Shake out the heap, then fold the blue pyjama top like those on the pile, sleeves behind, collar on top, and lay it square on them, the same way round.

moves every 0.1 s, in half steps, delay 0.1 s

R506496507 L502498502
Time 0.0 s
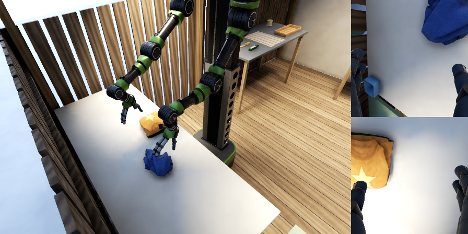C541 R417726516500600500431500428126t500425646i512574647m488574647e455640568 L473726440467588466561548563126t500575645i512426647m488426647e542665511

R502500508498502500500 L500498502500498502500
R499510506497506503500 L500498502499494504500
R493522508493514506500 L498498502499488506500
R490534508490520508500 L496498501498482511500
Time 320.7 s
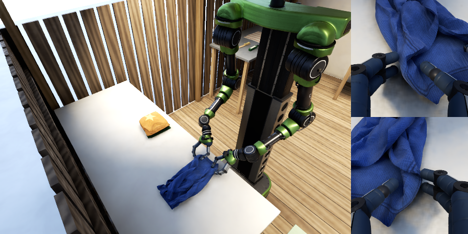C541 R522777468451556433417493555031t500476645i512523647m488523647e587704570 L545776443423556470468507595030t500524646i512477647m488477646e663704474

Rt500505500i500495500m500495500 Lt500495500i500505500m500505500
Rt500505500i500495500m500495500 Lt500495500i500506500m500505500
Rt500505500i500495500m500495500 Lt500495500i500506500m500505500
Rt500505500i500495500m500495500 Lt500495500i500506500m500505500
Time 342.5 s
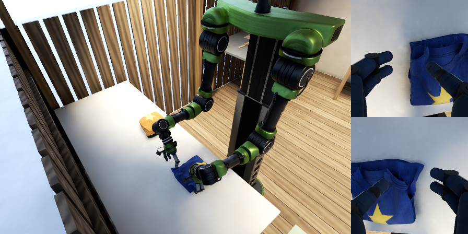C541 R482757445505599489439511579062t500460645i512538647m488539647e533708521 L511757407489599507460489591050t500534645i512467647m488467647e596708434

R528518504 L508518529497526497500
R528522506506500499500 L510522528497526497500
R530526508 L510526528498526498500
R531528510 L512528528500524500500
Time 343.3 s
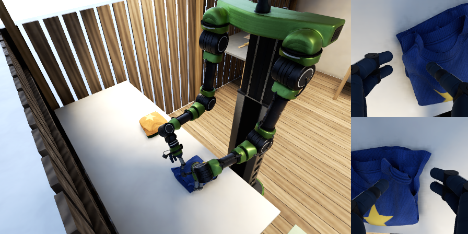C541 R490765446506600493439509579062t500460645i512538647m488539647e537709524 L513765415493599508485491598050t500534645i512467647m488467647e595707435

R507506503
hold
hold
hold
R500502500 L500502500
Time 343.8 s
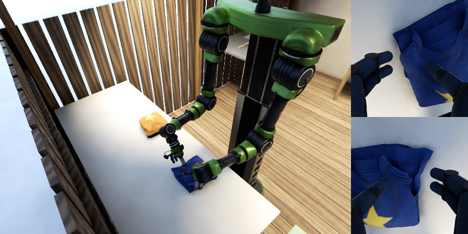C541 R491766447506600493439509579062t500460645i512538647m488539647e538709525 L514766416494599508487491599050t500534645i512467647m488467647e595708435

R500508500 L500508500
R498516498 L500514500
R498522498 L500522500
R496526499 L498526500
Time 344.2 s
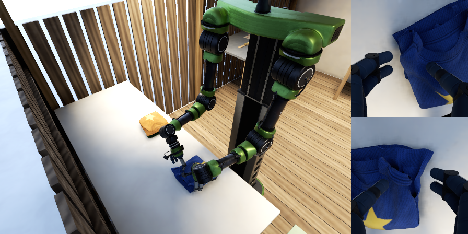C541 R490768446506600493439509579062t500460645i512538647m488539647e538709525 L514768415494599508487491599050t500534645i512467647m488467647e595707435

R498530500 L498530500
R498532500 L500532502
R500534500 L502534502
R500532500 L502532502
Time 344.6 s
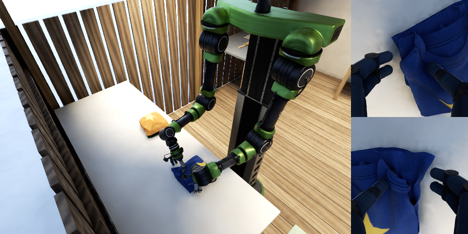C541 R490772446506600493439509579062t500460645i512538647m488539647e537709524 L513772415494599508487491599050t500534645i512467647m488467647e594707435

R502528500 L502530502
R502524502 L502524502
R502518502 L500518502
hold
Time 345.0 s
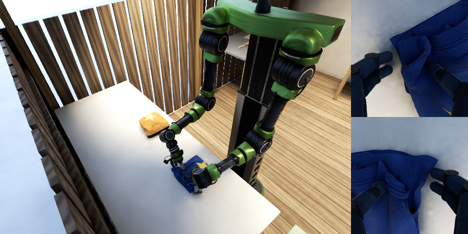C541 R490777446506600493439509579062t500460645i512539647m488539647e537709524 L513777415494599508487491599050t500534645i512467647m488467647e594707434

L500504500
R500502502
hold
Ri500501500
Lm500499500
Rm500501500
hold
hold
Ri500502500m500502500 Lm500498501
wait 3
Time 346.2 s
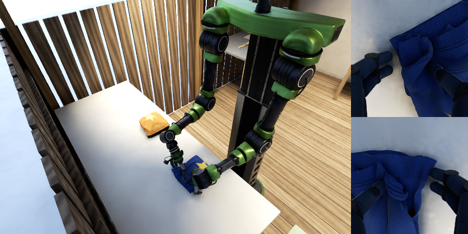C541 R490778446505600493439509579062t500460645i512538646m488539646e537709524 L513778415494599508487491599050t500534645i512467647m488468647e593707434

hold
hold
Ri500502500 Lm500497501
Lt500500501
Ri500503501
Rm500502501 Lm500497500
Lt500499500
hold
Lm500497500
hold
Ri500502500
Lt500500499
Rm500502500 Lm500498501
hold
Ri500501500
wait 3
R502502500t500504500i500497500m500497500 L500502502t500496500i500504500m500503500
R504502499t500505500i500495500m500495500 Li500505500m500505500
R505502497t500505500 L501502504t500495500i500505500
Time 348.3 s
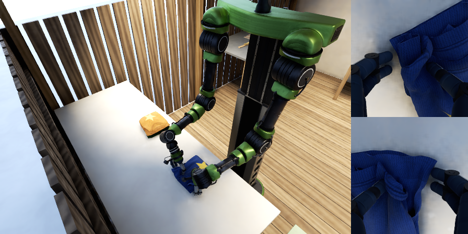C541 R490778446505600493439509579062t500460645i512539647m488539647e537709524 L513778415494599508487491599050t500534645i512468647m488467647e593707434

Rt500505500i500495500m500495500 Lt500496500i500505500m500505500
R505502497t500505500i500495500m500495500 L501502506t500495500i500505500m500505500
R505502497t500505500i500495500m500495500 Li500505500m500505500
R505502497t500505500i500495500m500495500 Lt500495500i500505500m500505500
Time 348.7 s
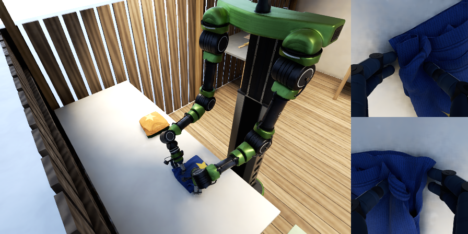C541 R490778446505600493439508579052t500466645i512535647m488535647e537709523 L513778416494599508487491599040t500529645i512474647m488471647e593707434

R505502497t500505500i500495500m500495500 L503502503t500495500i500505500m500505500
Rt500505500i500495500m500495500 L503502503i500505500m500505500
R505502497t500505500i500495500m500495500 Lt500495500i500505500m500505500
Rt500505500i500495500m500495500 L501502504t500495500i500505500m500505500
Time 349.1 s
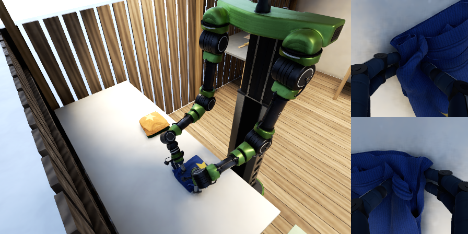C541 R490778445505600493439509579042t500471646i512530647m488530647e537709523 L513778416494599508487491599030t500525645i512479647m488476647e593707434

R505502497t500505500i500495500m500495500 Lt500495500i500505500m500505500
R505502497t500505500i500495500m500495500 L501502504t500494500i500505500m500505500
Rt500506500i500495500m500495500 Lt500494500i500505500m500505500
R505500497t500506500i500495500m500495500 L503502503t500499500i500506500m500505500
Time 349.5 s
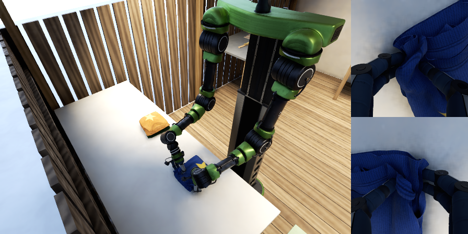C541 R491778444505600493439509579032t500476646i512524646m488524646e537709523 L513778417493599508487491599022t500522646i512484647m488482647e593707434

Rt500506500i500495500m500495500 Lt500500499i500506500m500505500
R503500497t500506499i500495500m500495500 L503502503i500506500m500505500
R503502497t500507499i500495500m500495500 Li500506500m500505500
R503502497t500507499i500495500m500495500 L501502504i500507499m500506500
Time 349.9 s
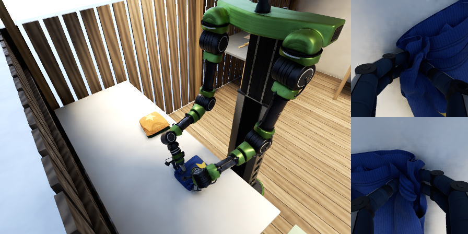C541 R492778444506600493439509579021t500480646i512519647m488519647e537709523 L513778417493599508487491599016t500522646i512490647m488487647e594707435

Ri500495500m500495500 Li500507499m500506500
R504500499t500501500i500495500m500495500 L501502504i500507499m500506499
Ri500495500m500495500 Lt500499500m500507499
Ri500495500m500494500 L503502503t500499500m500507499
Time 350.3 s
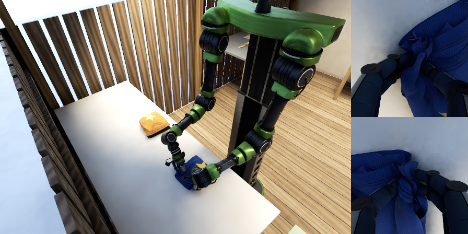C541 R492778443506600493439509579013t500484646i512514647m488514647e536709523 L513778417493599508487491599011t500522645i512496647m488492647e594707435

Ri500495500m500494500
Ri500494500m500493500 Lt500496499i500504498m500504498
Ri500494499m500493499 Lt500486495i500511494m500510494
Ri500494500m500492499 Lt500477491i500518491m500516491
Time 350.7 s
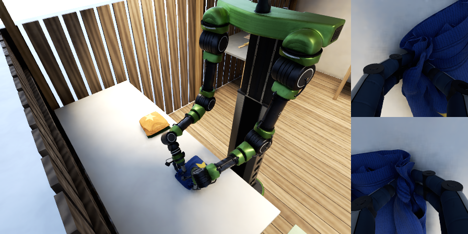C541 R492778443506600493439509579009t500483646i512509647m488510648e537709523 L513778417493599508487491599009t500523646i512498647m488496647e594707435

Ri500494500m500492499 Lt500475489i500519489m500517490
Rt500501499i500494499 Li500518490
Rt500511496i500493496m500492496 Lt500477490m500516492
Rt500521491i500486492m500486492
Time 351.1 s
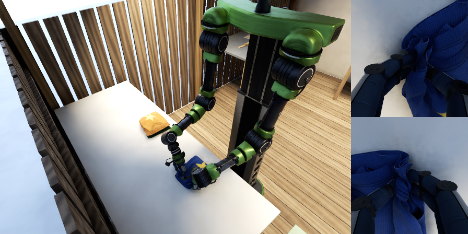C541 R492778443506600493439509579006t500481646i512505648m488505648e537709523 L513778418493599508487491599004t500520645i512500646m488498645e594707435

Rt500528486i500481489m500480488
Rt500527487m500481489
hold
R500500502
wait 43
R500494502498500502500 L502496502498500500500
R503488503499500504500 L504488501497500503500
R503478503498500509500 L507478503495500505500
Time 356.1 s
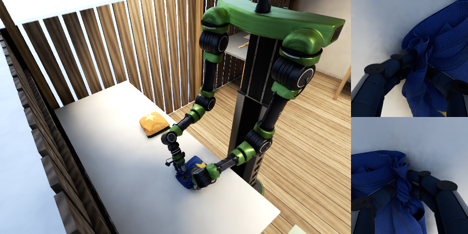C541 R492778443506600493439509579002t500484645i512504647m488503647e537709523 L513778417493599508487491599004t500520645i512500646m488498645e594707435

R505468505496500511500 L507468505494502510500
R508460507495500513500 L510460506492502512500
R508454509495500515500 L511456506490500512500
R510452510496502517500t500525488 L514454507488500513500
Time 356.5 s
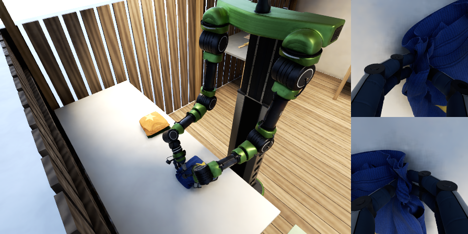C541 R492774444501600491439507579002t500484645i512504647m488503647e539709526 L514774418490599505488493599004t500520645i512500646m488498645e598708437

R512452510494502520500 L514452507489500515500
R515452511494502522500 L514452509489500515500
R515452513494502522500 L517452511489500515500
R516452515496502521500 L517452513487500515500
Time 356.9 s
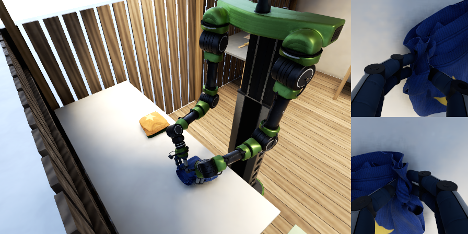C541 R494767445491599488439504579002t500484645i512504647m488503647e544710531 L515767419482598500488498599004t500520645i512500646m488498646e604709440

R517454515496502521500 L519454512487500517500m500516491
R519454514496502521500 L521456514487500517500
R522456516495502524500 L521456514487500517500
R522456518495502524500 L522456516487500517500
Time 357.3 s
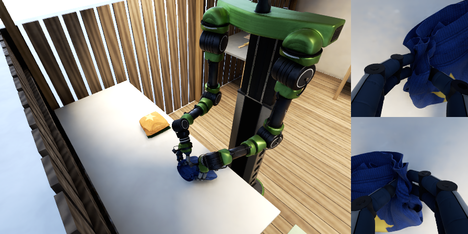C541 R495761447481597487440499580002t500484645i512504647m488503647e549710537 L517761420475597494488503599004t500520645i512500646m488498646e612710444

R522458518495502524500 L524458515487500515500
R523458520494504522500 L524458517487500517500
R525460519494504522500 L527460519487500517500
R527460521492504522500 L527460519487500517500
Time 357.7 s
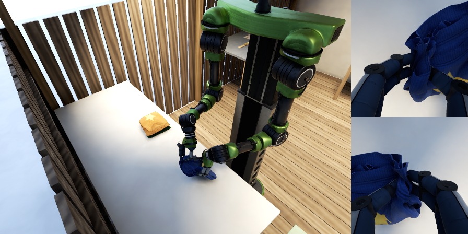C541 R499753449467593484441493581002t500484645i512504647m488503647e553709545 L521753422466593487487509599004t500520645i512500646m488498646e620709448

R527462521492504522500 L529462520487500517500
R527464521492504522500 L529464520487500515500
R525468521494504520500 L527468519489500515500
R522474518495502515500 L522474516490500512500
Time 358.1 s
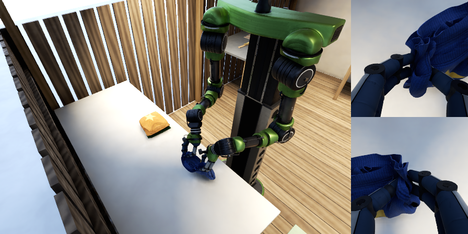C541 R502748452456588482444489582002t500484645i512504647m488503647e556707553 L525748425457588481486515598004t500520644i512500646m488498646e629708452

R517480513497502513500 L519480512492502510500
R510488508
hold
R503498503 L502496502
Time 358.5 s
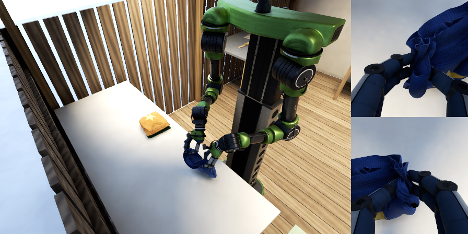C541 R505744454449584480446487583002t500484645i512504647m488503647e556705559 L527744427452585477485518597004t500520644i512500646m488498646e636706454

hold
hold
hold
hold
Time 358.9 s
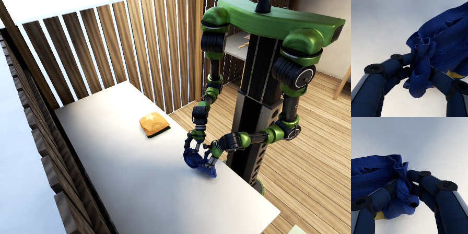C541 R505744455449584481447487584002t500484645i512504647m488503647e556705560 L527744427452584477485519597004t500520644i512500646m488498646e636706454

L502500500
hold
hold
hold
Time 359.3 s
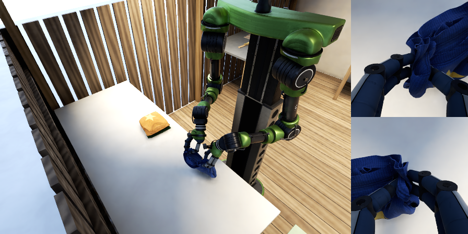C541 R506744455449584481447487583002t500484645i512504647m488503647e556705560 L528744427452584477485519597004t500520644i512500646m488498646e636706454

R500494502 L502494500
R500482502e500482500 L502482500e500482500
R500462502e500464500 L502462500e500464500
R500444502e500448500 L502444502e500448500
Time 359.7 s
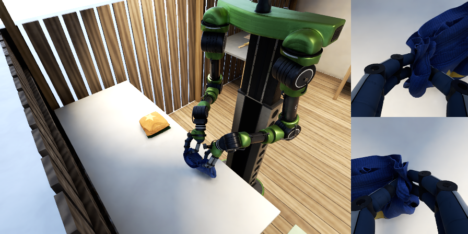C541 R506743455449584481447487583002t500484645i512504647m488503647e556705560 L528743427452584477485519597004t500520644i512500646m488498646e636706454

R500434502e500442498 L502434502e500442500
R500432502e500442498 L502432502e500442500
R500440500e500442500 L502440500e500442500
R500456500e500448502 L502456500e502448500
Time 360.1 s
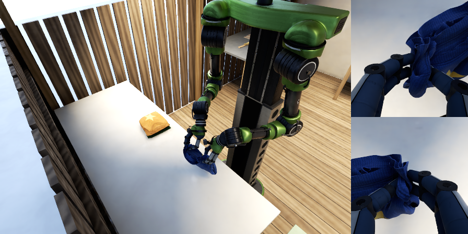C541 R505735455449584481447487583002t500484645i512504647m488503647e556697560 L528735427452584477485519597004t500520644i512500646m488498646e636698454

hold
hold
hold
hold
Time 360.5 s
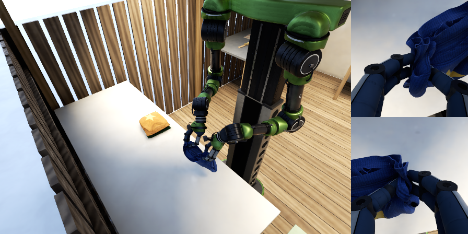C541 R505729454449584480447487584002t500484645i512504647m488503647e556690559 L528729427452584476485519597004t500520644i512500646m488498646e636691454

hold
hold
hold
hold
hold
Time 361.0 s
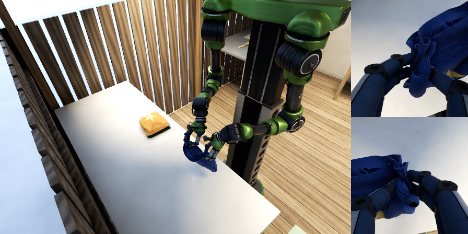C541 R505729454449584480447487583002t500484645i512504647m488503647e556690560 L528729427452584476485519597004t500520644i512500646m488498646e636691454

R500500502
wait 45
L500500502
R497498503500496500500 L499498504500496500500
R493494504500492502500 L498494509500492500500
R484490503500488502500 L497490513498486502500
R477486505501484504500 L496486519498482502500
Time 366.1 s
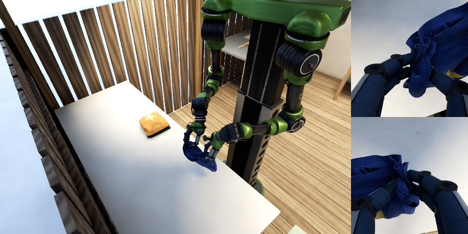C541 R505728455449584479445487582002t500484645i512504647m488503647e557690559 L527728428452584475483519597004t500520644i512500646m488498646e637691454

R472482504501480504500 L495484524498478502500
R468482505501476504500 L493482526498476502500
R466482503499474504500 L490482529501474504500
R464482504499472504500 L488480531501474504500
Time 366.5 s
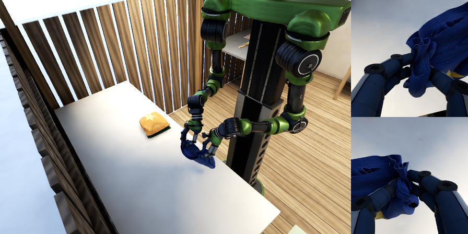C541 R500726455450583474436486576002t500484645i512504647m488503647e559690557 L526726431454584469472519594004t500520644i512500646m488498646e639691452

R464482504499474506500 L488482531501474504500
R466482503501474506500 L488482531499472504500
R466484503501474506500 L486484532499472504500
R467486501501474504500 L486486532499472504500
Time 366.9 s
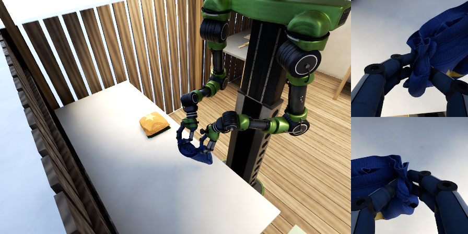C541 R495723455452582467427484566002t500484645i512504647m488503646e561691553 L524723435458583463458519589004t500520644i512500646m488498646e639691448

R467488501501474504500 L484486532501472504500
R467488501501474504500 L484488530500472502500
R467488501501474504500 L484488530500472502500
R467488499501472504500 L484488532500472502500
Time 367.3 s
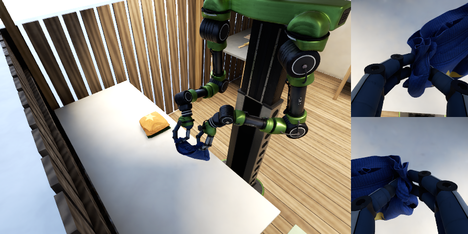C541 R491722455456581461419483557002t500484645i512504647m488503646e560692547 L522722439461582458447518583004t500520644i512500646m488498646e637692444

R469490499501474504500 L484490532498472502500
R469490499501474504500 L483490534498472502500
R471490498501474504500 L482490532498472502500
R471492498501474504500 L481490535500472502500
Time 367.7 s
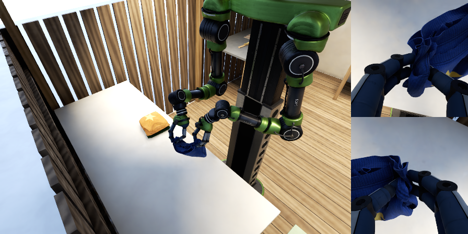C541 R485720454461580455412481543002t500484645i512504647m488503646e556694542 L519720444468581451434518573004t500519644i512500646m488498646e631693442

R471492498501474504500 L480492533500472502500
R471492498501474504500 L480492533500472502500
R472492496501476504500 L482494532500474500500
R477494497501478504500 L484494530500476500500
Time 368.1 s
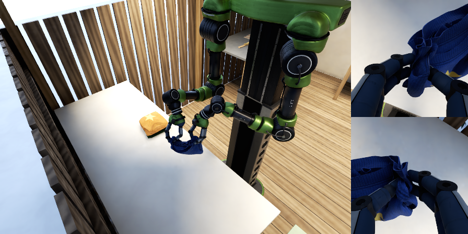C541 R481719454466579449407479530002t500484645i512504647m488502646e551694537 L516719448475581447423517562003t500519644i512500646m488498646e623694442

R481496496501482504500 L487496525500480500500
R485496497501486504500 L490496521500484502500
R491498498500490502500
hold
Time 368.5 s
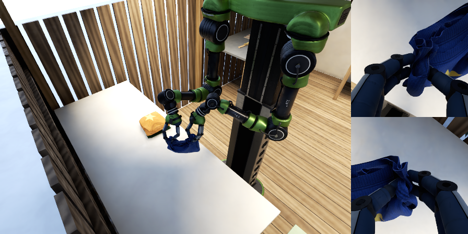C541 R478718453470579446405478521001t500484645i512503647m488502646e547695533 L513718452480581444417517554003t500519644i512500646m488498646e616695444

hold
hold
hold
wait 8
B499499501
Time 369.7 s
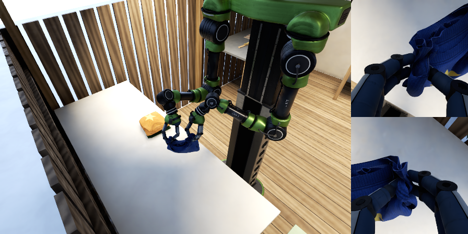C541 R478718453471579446404478519001t500484645i512503647m488502646e546695533 L513718452480581444417516553003t500519644i512500646m488498646e615695444

B498495503
B496489506
B494483508
B491477511
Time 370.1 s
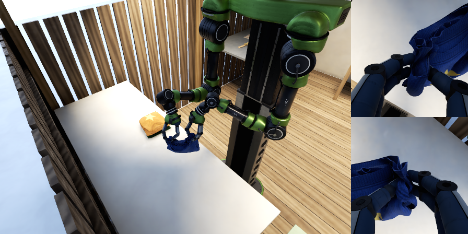C541 R478718454472579446404478518001t500484645i512503647m488502646e545695534 L513718454481581444416516552003t500519644i512500646m488498646e615695446

B489472514
B487467517
B485462520
B483457522
